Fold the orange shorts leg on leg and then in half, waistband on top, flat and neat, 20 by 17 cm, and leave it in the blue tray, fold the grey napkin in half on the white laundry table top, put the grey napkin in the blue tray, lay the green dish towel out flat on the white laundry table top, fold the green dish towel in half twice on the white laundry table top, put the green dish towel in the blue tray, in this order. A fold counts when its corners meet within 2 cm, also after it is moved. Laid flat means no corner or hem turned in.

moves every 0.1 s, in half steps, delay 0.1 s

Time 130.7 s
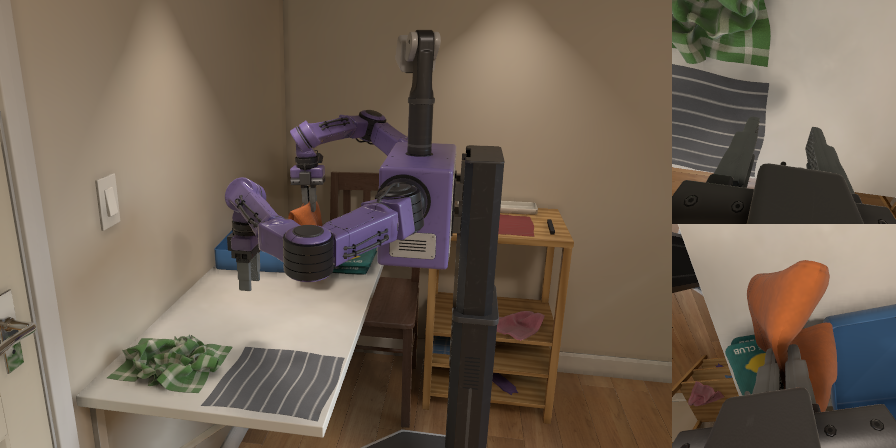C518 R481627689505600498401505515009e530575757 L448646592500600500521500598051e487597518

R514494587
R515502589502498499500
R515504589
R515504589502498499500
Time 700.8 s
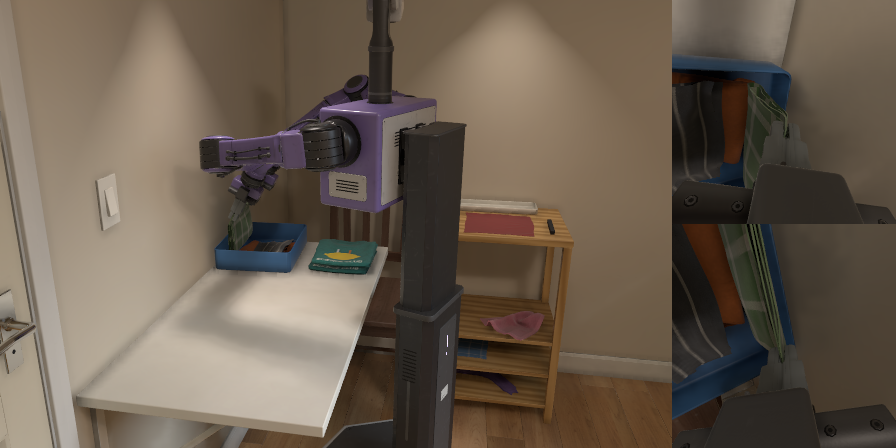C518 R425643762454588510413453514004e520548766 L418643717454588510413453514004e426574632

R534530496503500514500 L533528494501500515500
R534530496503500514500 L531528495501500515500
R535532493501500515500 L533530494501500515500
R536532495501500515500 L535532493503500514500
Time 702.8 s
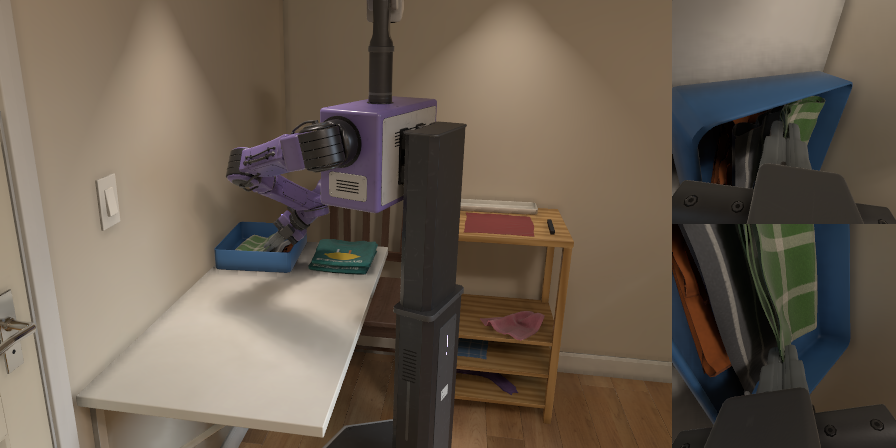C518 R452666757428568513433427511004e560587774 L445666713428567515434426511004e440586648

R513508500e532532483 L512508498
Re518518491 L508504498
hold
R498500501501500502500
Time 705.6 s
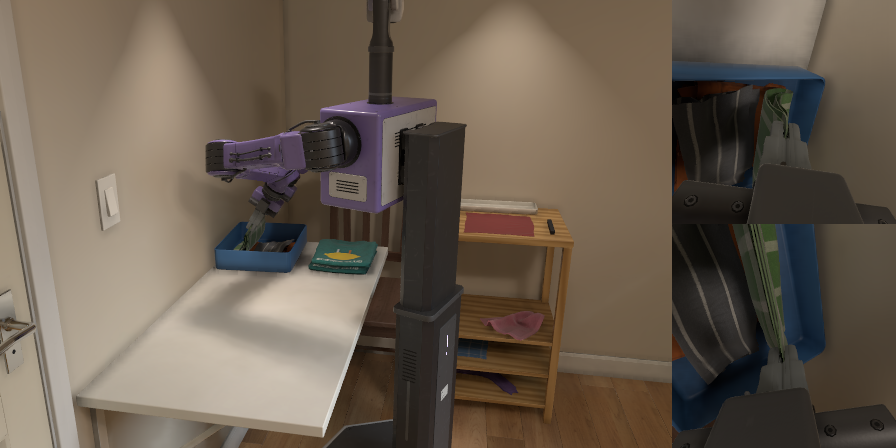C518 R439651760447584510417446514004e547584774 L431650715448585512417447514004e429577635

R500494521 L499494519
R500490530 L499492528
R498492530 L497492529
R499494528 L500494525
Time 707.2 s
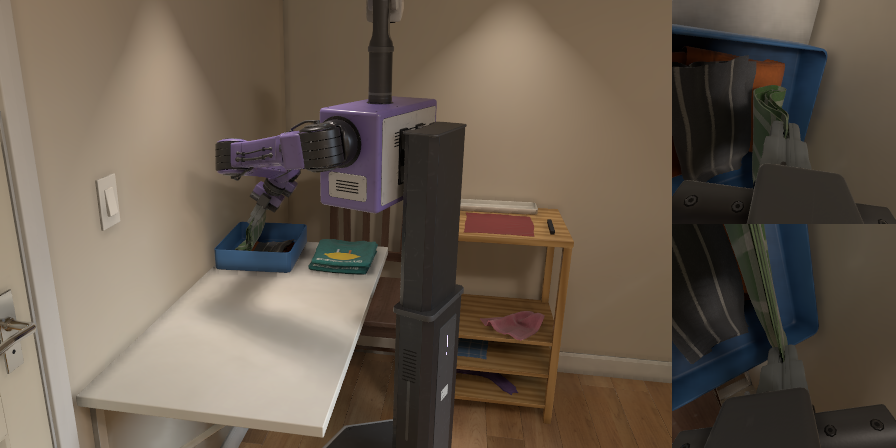C518 R439649770447584510417446514004e549582775 L431649725448585512417447514004e433578643

R537532494503500510500 L537530494501500511500e516520514
R540534495502500512500 L539532493502500512500
R540536495501500511500 L539534493501500511500
R537538494501500511500 L537534492502500512500
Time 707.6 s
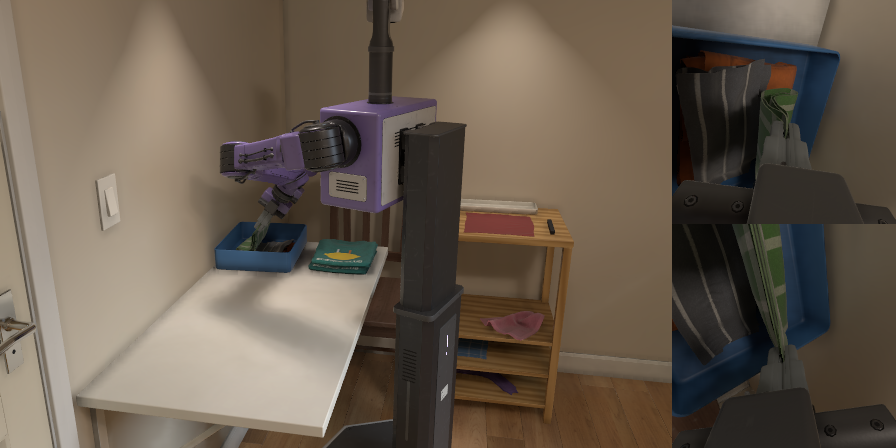C518 R444654769443581511420441513004e554583775 L437654724443581513420441514004e436580645

R536538495501500511500 L535538493501500511500
R535540493502502512500 L533538494501498511500
R531538495503500510500 L529536496501498511500
R527534495503500510500 L527532495503500510500
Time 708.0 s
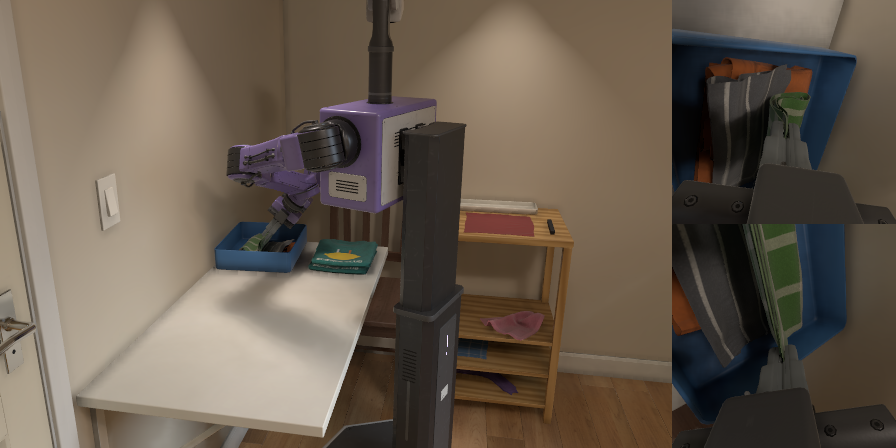C518 R451661768437577512424436513004e560585774 L443660723438577513424436513004e440583648

R523532497502500508500 L524530494503500510500
R520532496500500509500 L520528496502500508500
R519528497501500506500 L518526495501500506500
R515522499501500506500 L517520498500500504500
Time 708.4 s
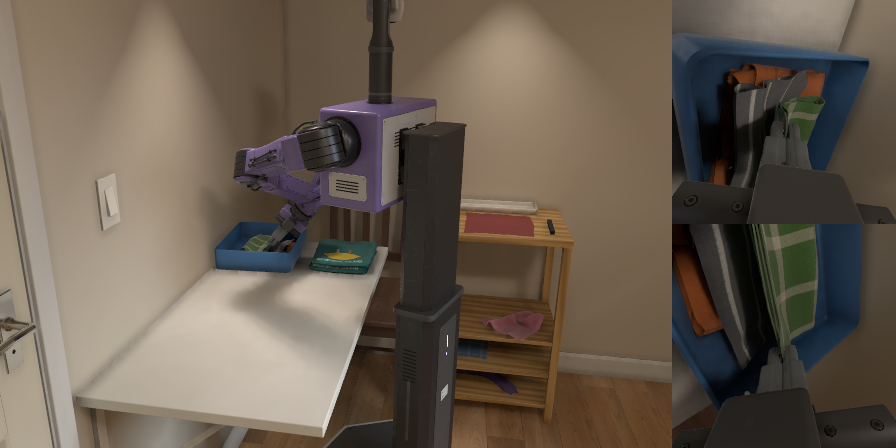C518 R455667767434574512427433512004e564587773 L447666722434573514427432512004e444587651

R515518499 L514518497500500504500
R512518498 L514516497
R508512498501500502500
R504506500
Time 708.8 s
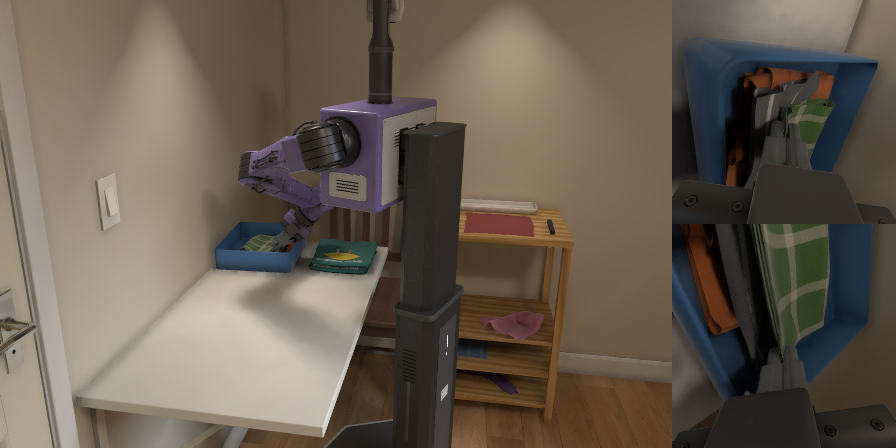C518 R457670767432572513429431512004e566588772 L450669722432572514429431512004e447589653

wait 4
L499500498
hold
hold
R498498501500502500510 L499498498500500500510
R496498502500502500505 L499498498500500500505
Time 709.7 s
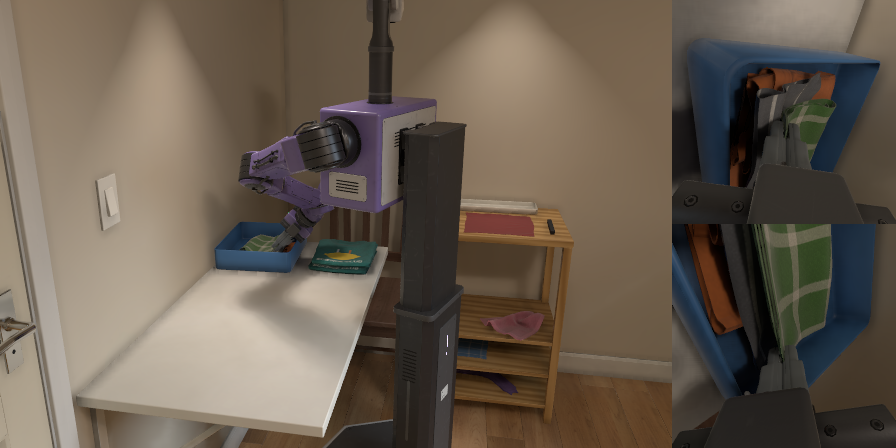C518 R457670767432572513429431511004e567589772 L450669722432572514429431512004e447589653

R496496500 L497496499
R496496500500500500505 L496496500500500500505
R497496499 L496496500
R496496500500500500506 L496496500500500500505
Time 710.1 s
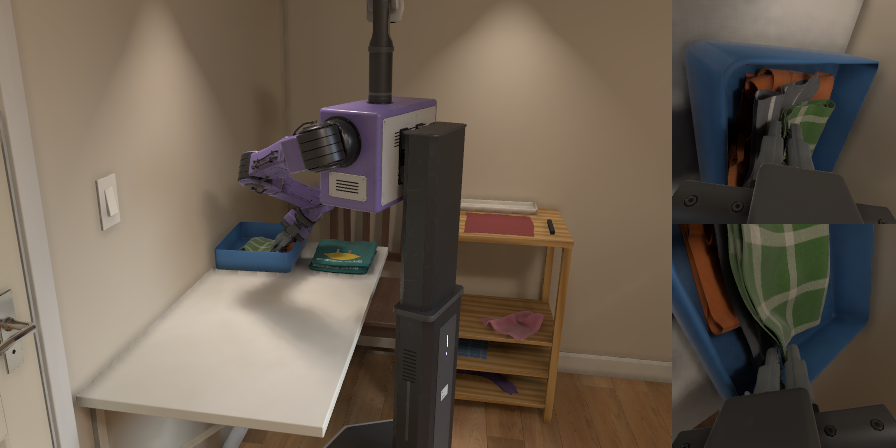C518 R457670767432572513429431512012e566589772 L449669722432572514429431512014e447589652

R496496500 L497496499
L498496501
R502498499499500498500 L502498499
R505498497499500494500 L508498498499500498500
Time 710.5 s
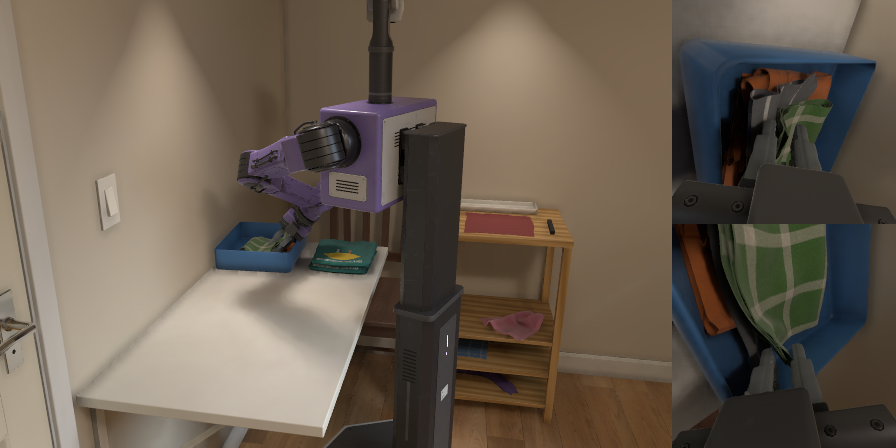C518 R456669767432572513429431512018e566589772 L449668722432572514429431512019e446588652

R508500498498500492500 L512500498
R510500497499500489500 L514500497500500496500
R509502500499500489500e500498500 L512500498500500496500
R508500498499500489500 L512500498500500496500
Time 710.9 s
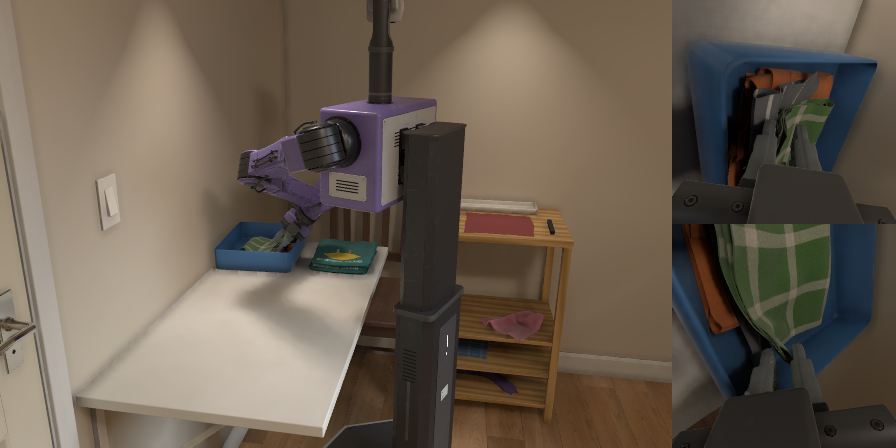C518 R457669767435575513426434513018e565588773 L450668722433573514428431512019e446588653

R508502498498500488500 L512500498499500494500
R508500498497500486500 L512500498499500489500
R508500498497500481500 L512500498498500488500
R510500497497500481500 L510500497497500486500
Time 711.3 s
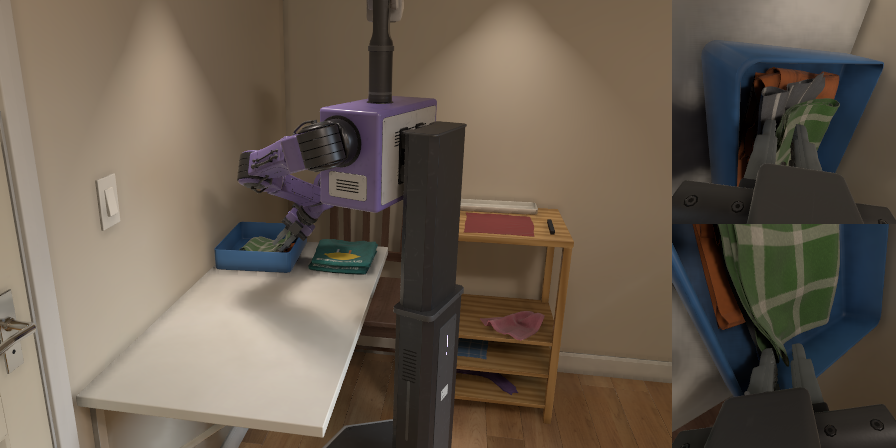C518 R459669767440579512422439513018e565587773 L453668721436575513426434512019e446588652

R508498498496500480500 L512500496497500486500
R511498499496500480500 L512498496499500485500
R508498498498500479500 L512498498498500483500
R508496498498498479500 L511496499498500479500
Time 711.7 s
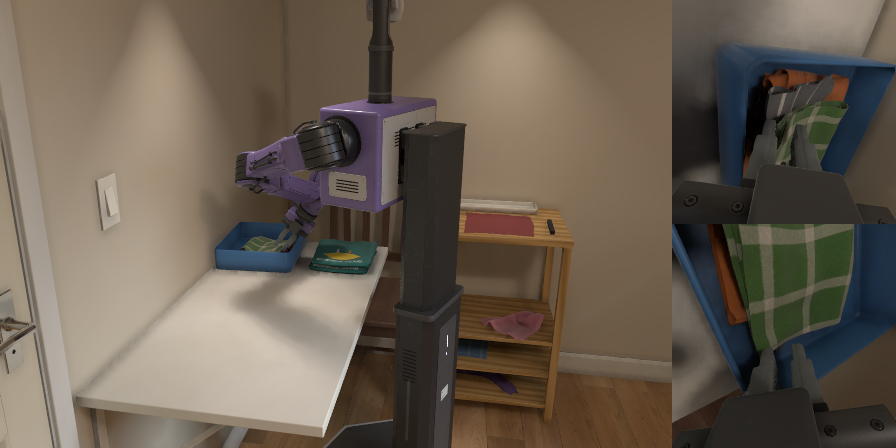C518 R460669766450586510415449515018e562585774 L455668721442581512420441513019e444589650

R505496497497500477500 L509496500497500477500
R506494499496500475500 L508494498496500475500
R506494499496500475500 L508496498496500475500
R506494499495500478500 L510494497496500475500
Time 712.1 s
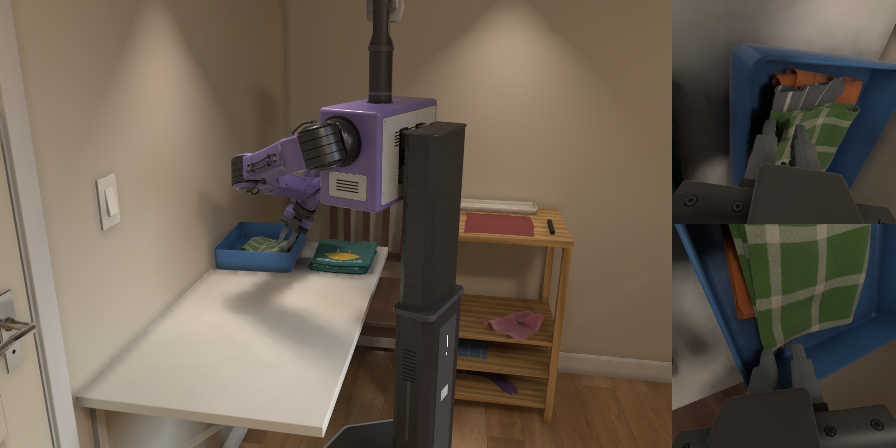C518 R461669766462592508409461515018e558584774 L456667721453588511414452514019e442589648

R505496497497500486500
hold
L500500500499500498500
L500500500
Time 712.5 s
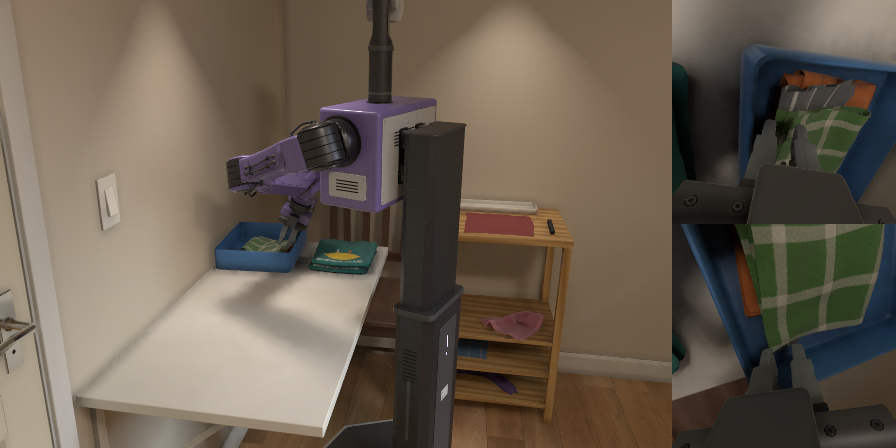C518 R462668766471595507406470516018e555583775 L457667720463592509409462515019e440590645

hold
R500496500499500498500 L500498500499500498500
R498484501500500496500 L497486499499500494500
R496468502499500494500 L494472501499500489500e486496487
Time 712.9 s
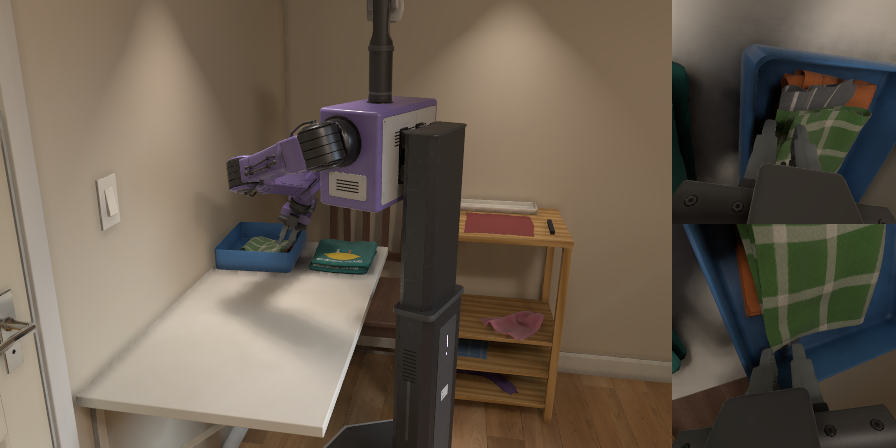C518 R462668766471596507406471516018e555583775 L457667721463593509409462515019e440590645

R494458501500500491500 L491462500498500488500
R494452501498500492500 L493460499497500486500
R493452499499500489500 L491458500497500486500
R494454501497500490500 L494460501499500485500
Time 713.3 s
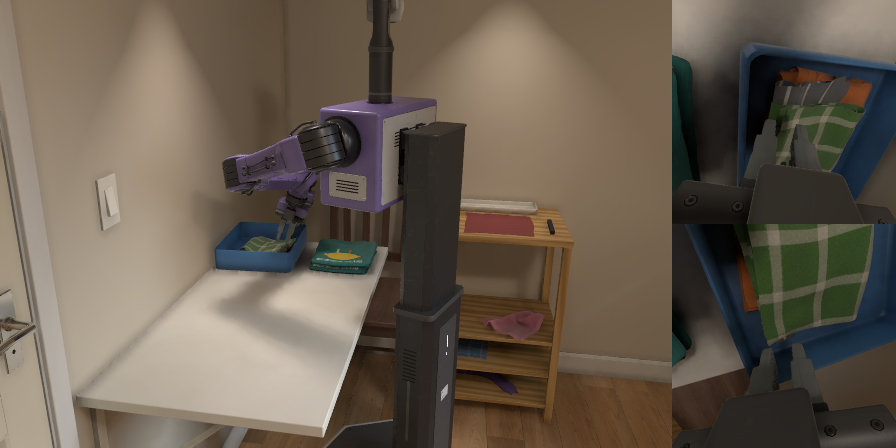C518 R462662766475597506405475516018e554581775 L456661721469595508406469516019e437588643

R496468500 L494470501499500489500
hold
L500496500
hold
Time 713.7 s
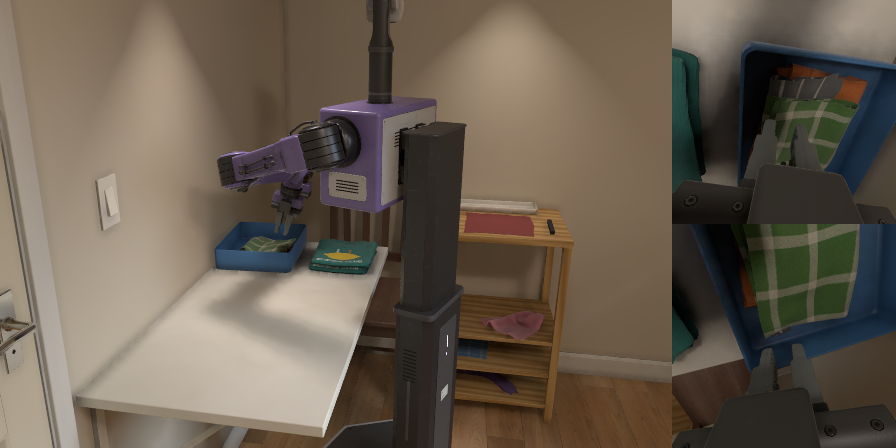C518 R461656766479598505404479516018e552579776 L455656721476597507404475516019e435586642

hold
hold
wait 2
R499502498
hold
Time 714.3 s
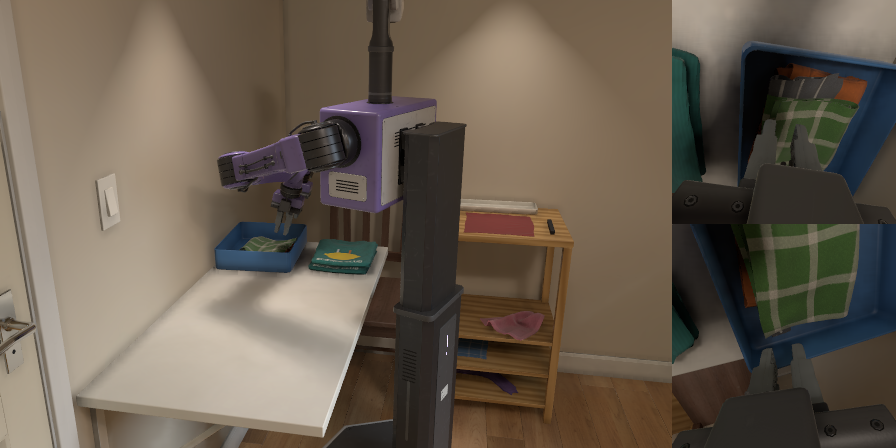C518 R461656766479598505404479516018e552579776 L455656721476597507404475516019e435586642

hold
hold
R507492501501500506505 L494506501499500494495
R513486500502500512511 L488514504496500488491
R521482500502500517500e553498502 L482518505496500484500
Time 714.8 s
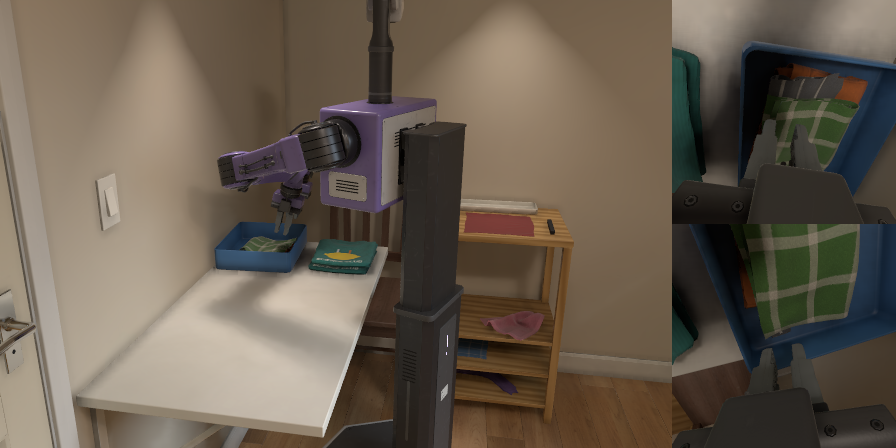C518 R461656766479598505404478516020e552579776 L455656721477597507404476516014e435586642

R521480498503500519505 L482520505495500482500
R522480500503500519500 L482518505495500482500
R520480499503498519506 L482520505495500482491
R520480499501498520500 L483520507496500484500
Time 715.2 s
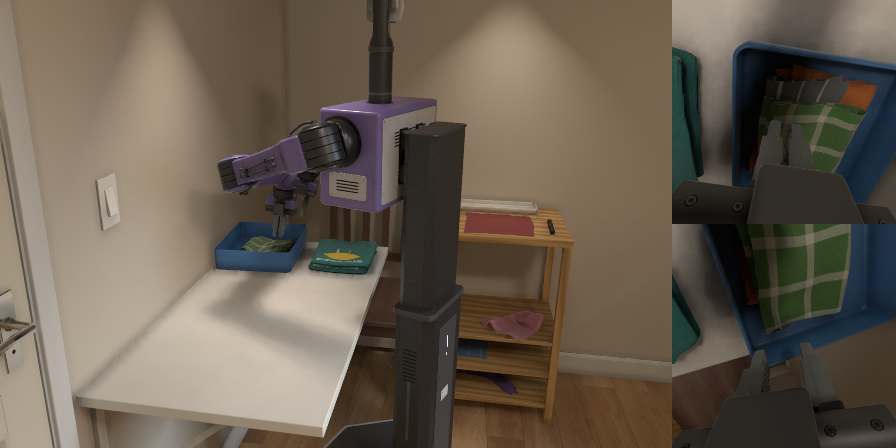C518 R464653766469595507407468516034e561578776 L452659722487599504402486516009e436589641

R521482498501498520500 L483520507496500484500
R521488498500500518500 L487520505496500484500
R520496499502500517505 L490522503496500484500
R520502499502500517500 L495524503496500484500
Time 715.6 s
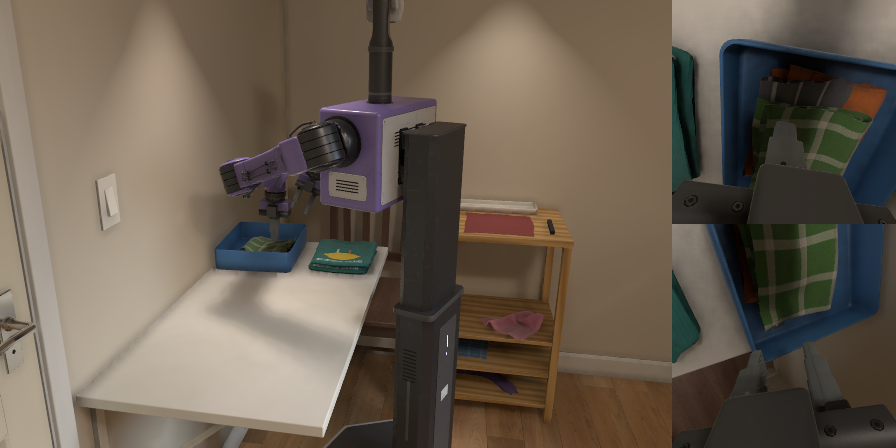C518 R468650766458591507411457515040e570575775 L449663723496600501401496517000e437591641

R520504499502500517503 L495524503499500485500
R519502497503500519500 L494526501499500485500
R519500497503500519503 L494524501499500485500
R519502497503500519500 L496520502
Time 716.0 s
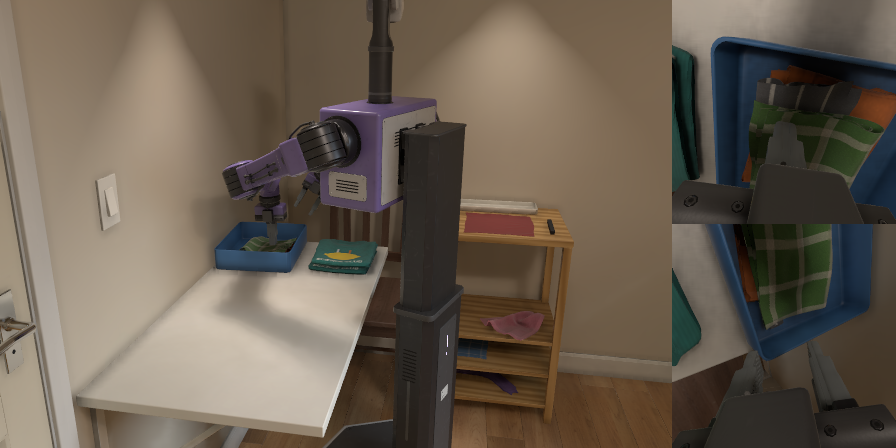C518 R471650765449586509415448514048e577574774 L448667723506600499402506517000e439593642

R519502497502500517503 L498516501
R519502497502500517500 L500512500
R519500497502500517503 L499512498
R520502499504500516500 L500512500
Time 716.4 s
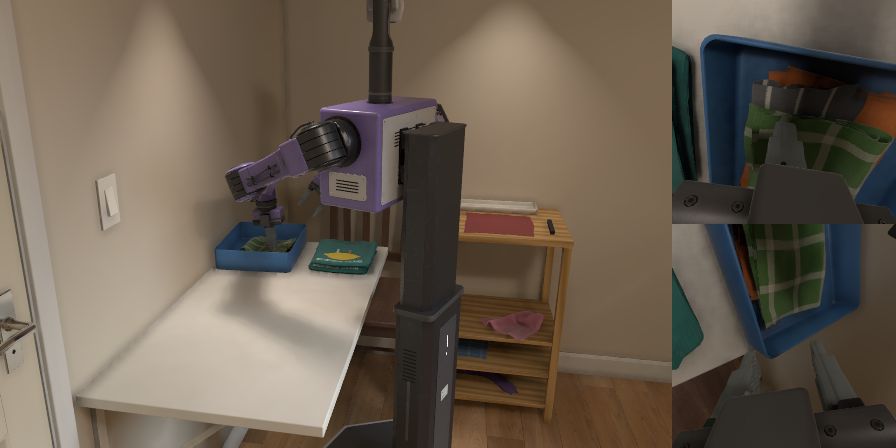C518 R474650765440580510421440513054e583572772 L448670724510599498402510517000e441595643

R520502499504500516503 L500512500
R519502497505500518500 L500510500
R519502497502500517500 L500510500
R514502497
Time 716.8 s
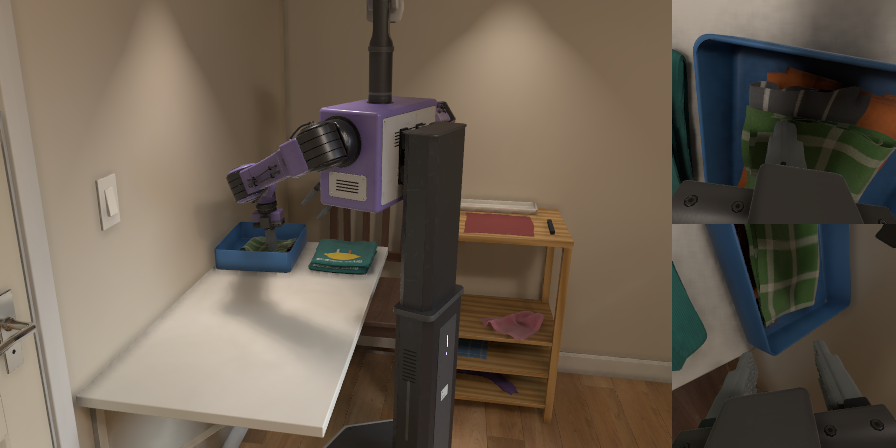C518 R478651765433573512428432512060e587570771 L448672724510599499402510517000e441595643

R508500498501500506500
hold
hold
hold
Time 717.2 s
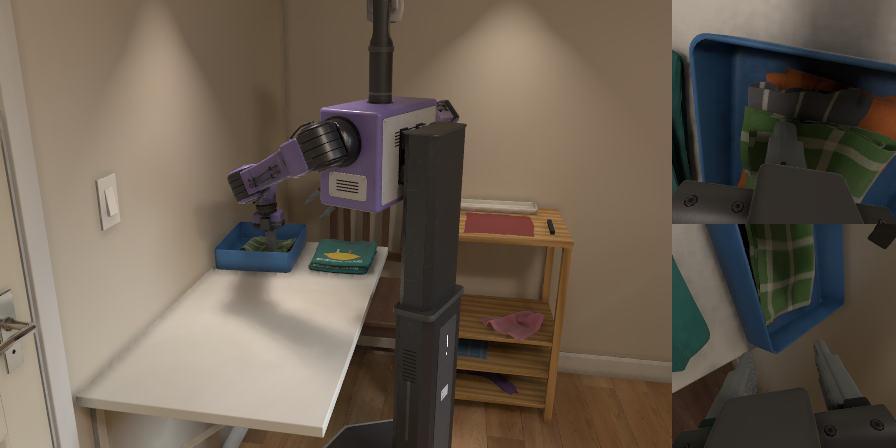C518 R480651764429569512432428511060e589569770 L448673724510599499402510517000e442596643

L502502499
L502504499
L504504498
L505502497
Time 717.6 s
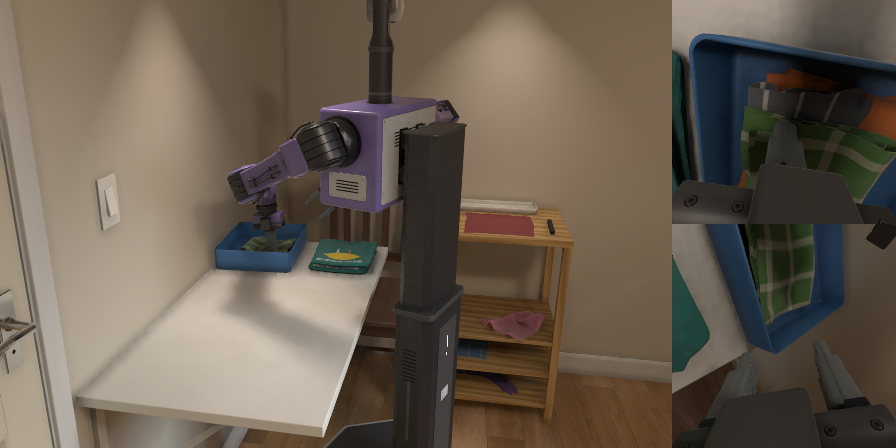C518 R479651764429569512432428511060e589569770 L448673723510599499402510517000e442596643

L507500496
L507500496
L505500497
L505500497
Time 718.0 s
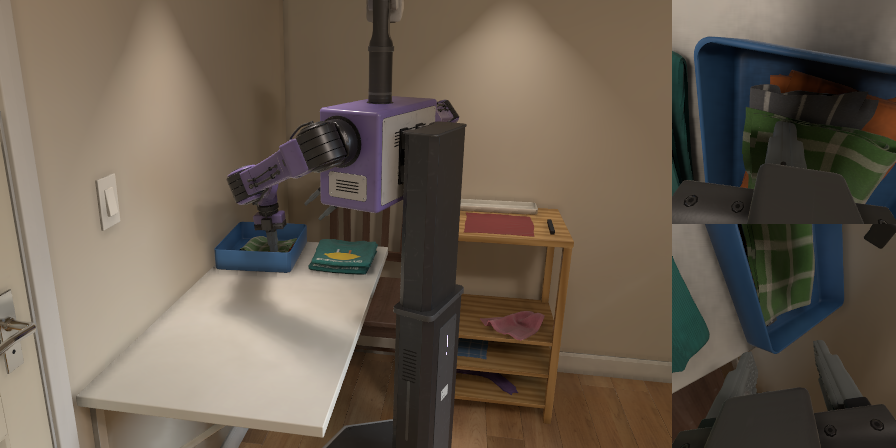C518 R479651764429569512432428511060e589569770 L449674723510599499402510517000e442596643

L506498499
L508498498
L508498498
L507500496
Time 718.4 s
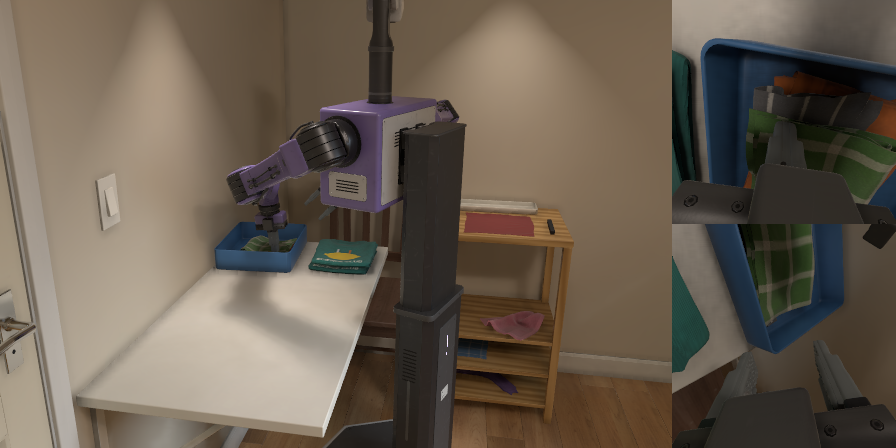C518 R479651764429569512432428511060e589569770 L450673723510599499402510517000e442596643

hold
hold
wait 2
L500494500
L500490500
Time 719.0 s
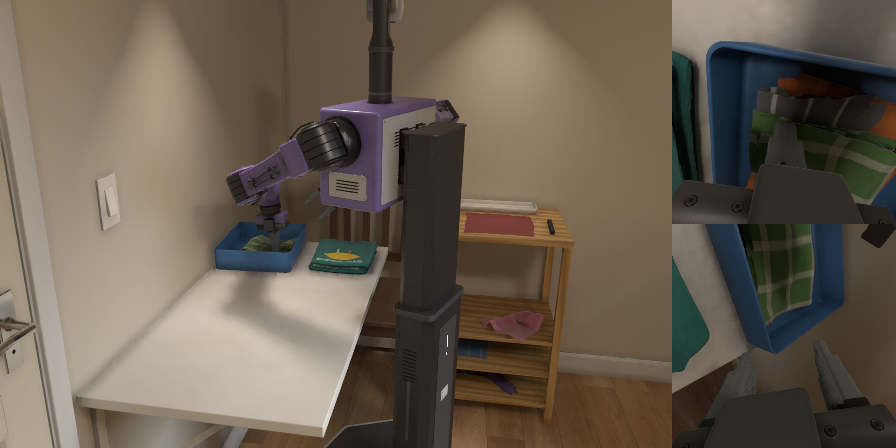C518 R479651764429569512432428511060e589569770 L451673722510599499402510517000e441596642

L500486500
L500488500
L500488500
L497486499
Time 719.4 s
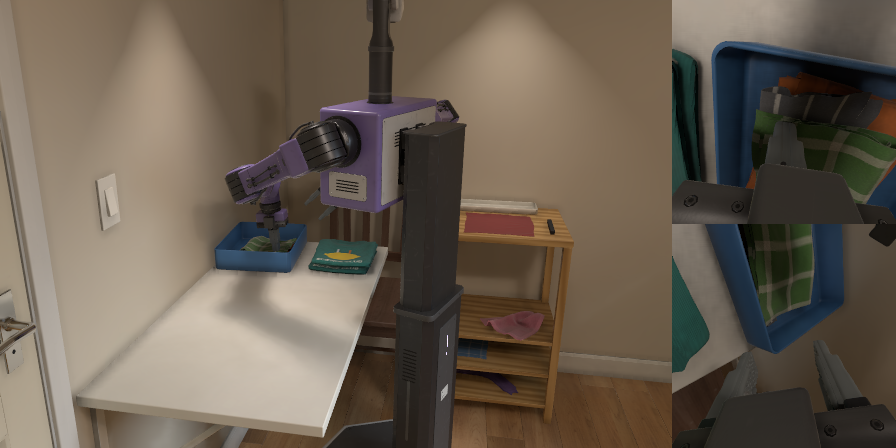C518 R479651764429569512432428511060e589569770 L451671722510599499402510517000e441596642

L490482498501500502500
L483476498500500504500
L478472496
L475472495500500504500
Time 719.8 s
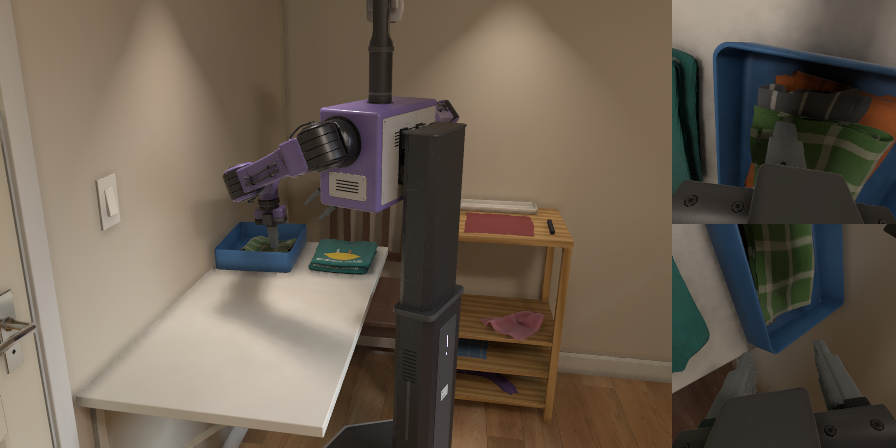C518 R479651764429569512432428511060e589569770 L449668722509600499402509517000e439594641

L482480496
hold
hold
hold
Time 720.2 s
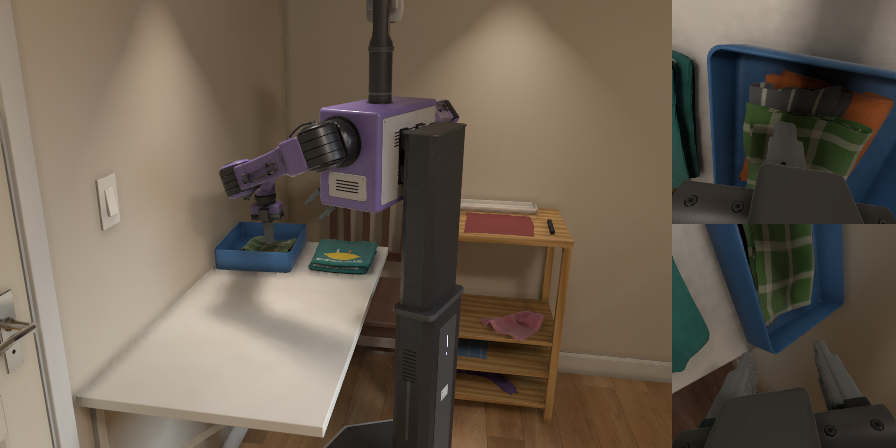C518 R479651764429569512432428511060e589569770 L447665722507600499402507517000e437592640

L488504495500500504511
L474506489501500506521
L462510484502500508500
L458510481502500508511
L458510481502500508500
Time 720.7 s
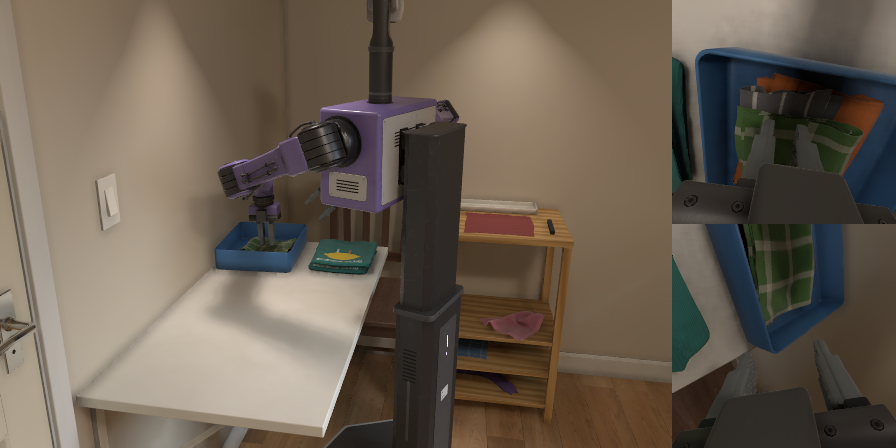C518 R479651764429569512432428511060e589569770 L443666720504600499401504517021e436592639

L461510482501500506500e491506482
L468514487500500504500e498510488
L476520492
L479524495
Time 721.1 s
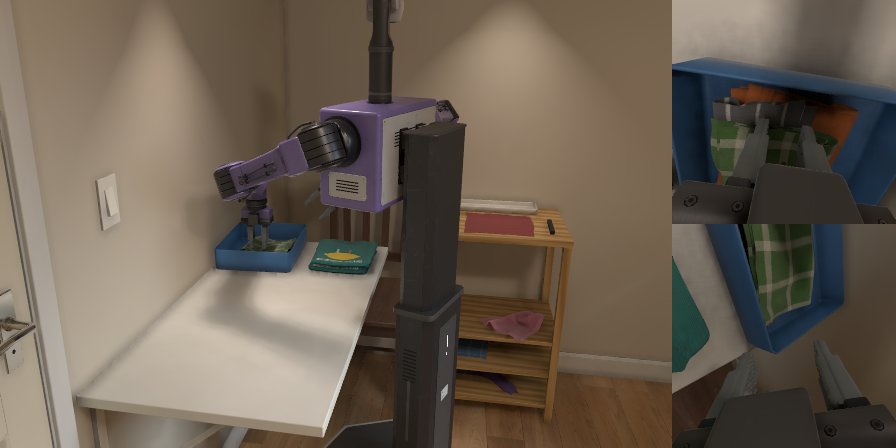C518 R479651764429569512432428511060e589569770 L437668718501600500401501517032e434592636

L483526498
L490522498
L496518500
L498514501
